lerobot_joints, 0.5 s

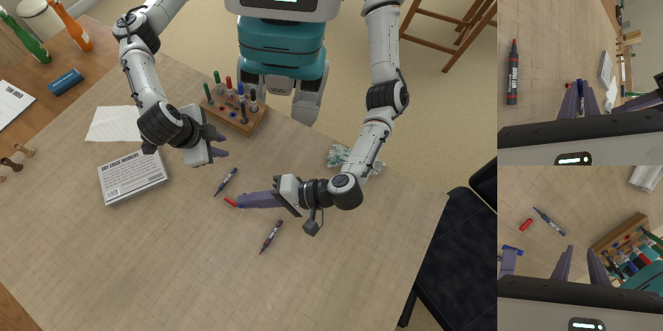R joints 89 14 -80 54 107 -107 -66, 501 -78 992, -38 18 -91, -88 -38 29, 32. L joints 57 17 -40 55 96 -72 14, 625 11 942, 11 -86 -51, -7 -51 85, 13. Torso joints 368. Camera 815 112 1598, -41 -16 -90, -23 97 -7
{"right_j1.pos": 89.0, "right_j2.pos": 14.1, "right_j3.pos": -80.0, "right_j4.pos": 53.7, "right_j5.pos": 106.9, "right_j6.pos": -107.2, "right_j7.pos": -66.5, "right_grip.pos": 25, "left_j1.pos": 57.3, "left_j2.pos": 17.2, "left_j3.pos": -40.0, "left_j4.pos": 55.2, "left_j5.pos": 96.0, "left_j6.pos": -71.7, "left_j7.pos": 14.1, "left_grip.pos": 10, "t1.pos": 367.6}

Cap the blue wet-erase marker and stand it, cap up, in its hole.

{"right_j1.pos": 86.8, "right_j2.pos": 3.7, "right_j3.pos": -83.3, "right_j4.pos": 35.6, "right_j5.pos": 96.0, "right_j6.pos": -100.5, "right_j7.pos": -122.3, "right_grip.pos": 25, "left_j1.pos": 57.3, "left_j2.pos": 17.2, "left_j3.pos": -40.0, "left_j4.pos": 55.3, "left_j5.pos": 96.0, "left_j6.pos": -71.7, "left_j7.pos": 14.2, "left_grip.pos": 0, "t1.pos": 367.0}
